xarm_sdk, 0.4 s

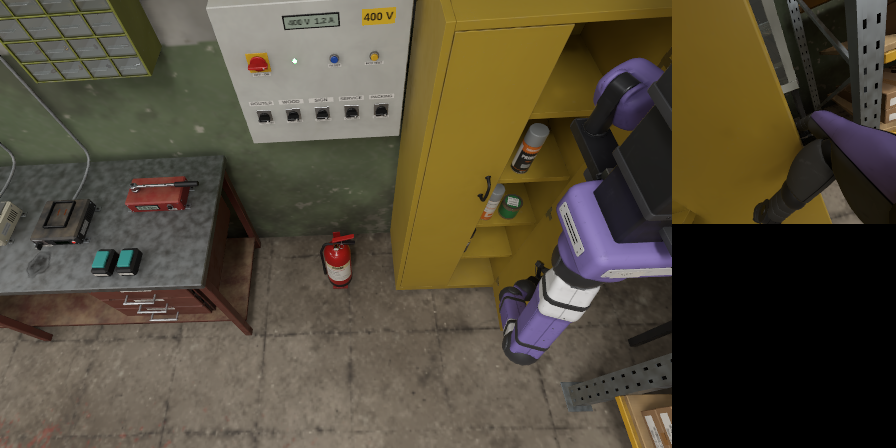R 251 -276 824, 78 -34 -53, -41 -91 0, 93, tips 15 -10 122, 21 105 118, 4 105 123, -13 106 119, -28 101 99. Base. Camera -348 486 2236, 51 5 -86, -2 -100 -6
arm.set_servo_cartesian([251.3, -276.1, 824.0, -179.7, -58.0, -24.3])
arm.set_gripper_position(850)
arm.move_thumb(15.1, -10.3, 121.8)
arm.move_index(20.7, 104.9, 118.4)
arm.move_middle(4.3, 105.1, 122.8)
arm.move_ring(-12.5, 105.7, 119.3)
arm.move_little(-27.9, 101.3, 98.5)
base.move(0.0, 0.0, 0.0)

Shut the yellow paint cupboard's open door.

arm.set_servo_cartesian([260.0, -207.0, 823.6, -179.3, -58.2, -17.5])
arm.move_thumb(15.4, -9.5, 121.7)
arm.move_index(21.4, 102.7, 118.6)
arm.move_middle(4.3, 104.4, 122.7)
arm.move_little(-27.9, 100.3, 99.0)
base.move(-0.1, 0.1, 0.0)
